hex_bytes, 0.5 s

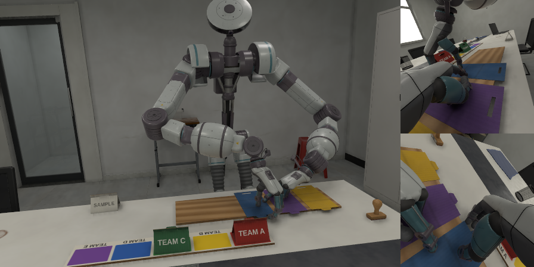R 235 535 981, -20 97 11, 55 21 -81, 58, tips 21 19 153, 29 98 155, 6 97 155. L 319 575 1108, -43 90 7, 67 27 70, 0, tips 44 -96 117, 42 -143 147, 7 -50 81. Base. Camera 564, -1 21 98, 100 6 0

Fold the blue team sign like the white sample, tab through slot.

7F67E5704ACE7FD7AA83D8008008008008008008008008007FF7F8808800800800FFF8008008007E885581D80D8087F9800800800
